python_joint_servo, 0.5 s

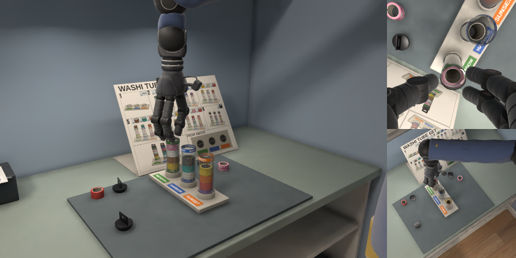R joints 95 16 -115 73 -68 11 24, 908 -71 155, 1 0 -100, -56 83 0, 35, tips 0 -29 177, 15 29 178, -15 27 178. Torso joints 851. Base. Camera 80 304 442, 84 -45 -29, -47 -88 1
arm.servo_j([1.654, 0.285, -2.015, 1.280, -1.179, 0.184, 0.427])
arm.gripper.move(0.035)
arm.move_thumb(0.000, -0.029, 0.177)
arm.move_index(0.015, 0.029, 0.178)
arm.move_middle(-0.015, 0.027, 0.178)
torso.move(0.851)
base.move(0.000, 0.000, 0.000)

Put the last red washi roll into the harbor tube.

arm.servo_j([1.660, 0.256, -2.000, 1.272, -1.198, 0.189, 0.447])
arm.gripper.move(0.041)
arm.move_thumb(0.000, -0.032, 0.177)
arm.move_index(0.015, 0.032, 0.178)
arm.move_middle(-0.015, 0.031, 0.178)
